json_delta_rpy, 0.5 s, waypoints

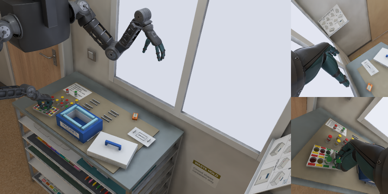R 39 -66 61, -3 -1 -100, 12 99 -2, 12, tips 15 32 124, 24 60 125, 6 59 125, -11 43 56. L 546 342 525, 0 0 -100, -100 0 0, 96, tips 15 12 123, 21 -106 124, 4 -106 125, -13 -107 122. Base. Camera 1332 -798 1270, -45 66 -60, 77 63 11

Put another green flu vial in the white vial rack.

{"right": {"position": {"x": -1.0, "y": 7.1, "z": 27.6}, "grip": 0.30, "thumb": {"thumb_x": 0.0, "thumb_y": -6.6, "thumb_z": 0.1}, "index": {"index_x": 0.1, "index_y": 8.7, "index_z": 0.0}, "middle": {"middle_x": 0.0, "middle_y": 8.9, "middle_z": 0.1}, "ring": {"ring_x": 0.4, "ring_y": -2.9, "ring_z": 7.1}}, "base": {"forward": -0.6, "left": -0.1, "turn_left": 0.0}}
